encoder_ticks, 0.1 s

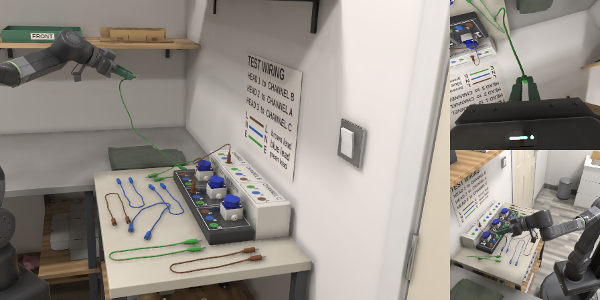R joints -17 4 78 -42 49 67, 584 -8 358, 84 -27 -47, 43 86 27, 11. Torso joints 258. Base. Camera -481 -1269 636, 75 59 -31, 63 -78 4
1854,2092,2938,1570,2611,2807,11,258,0,0,2048

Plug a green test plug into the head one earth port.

1829,2034,2950,1565,2609,2813,0,258,0,0,2048
